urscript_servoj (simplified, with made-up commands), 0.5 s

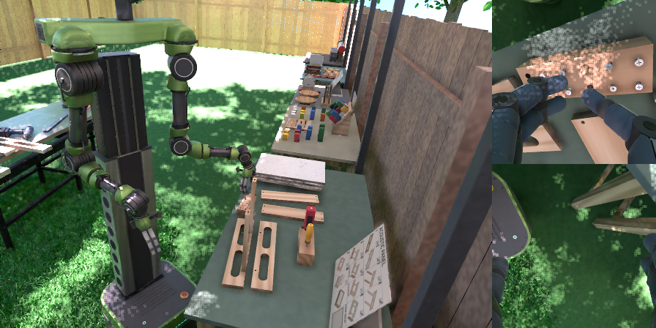R joints -11 -23 107 18 -101 23, 313 -134 910, 33 10 -94, 92 -27 29, 126, tips 0 -75 146, 12 74 147, -12 74 147. L joints 61 -9 91 -11 -56 -139, 258 513 878, 15 -22 -96, -8 97 -23, 13, tips 0 16 145, 12 -15 147, -12 -14 147. Torso joints 832. Base. Camera 1295 -676 1867, -59 66 -46, 73 69 6
right: servoj([-0.1979, -0.3949, 1.8621, 0.3224, -1.7550, 0.4085])
right: rq_move(0)
right: set_thumb([0.000, -0.075, 0.146])
right: set_index([0.012, 0.074, 0.147])
right: set_middle([-0.012, 0.074, 0.147])
left: servoj([1.0704, -0.1617, 1.5835, -0.1918, -0.9777, -2.4292])
left: rq_move(228)
left: set_thumb([0.000, 0.016, 0.145])
left: set_index([0.012, -0.015, 0.147])
left: set_middle([-0.012, -0.014, 0.147])
set_torso([0.832])
set_base([0.000, 0.000, 0.0000])

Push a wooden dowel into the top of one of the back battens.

left: servoj([1.0792, -0.1460, 1.5137, -0.2039, -0.9171, -2.4076])
left: rq_move(226)
left: set_thumb([0.000, 0.015, 0.145])
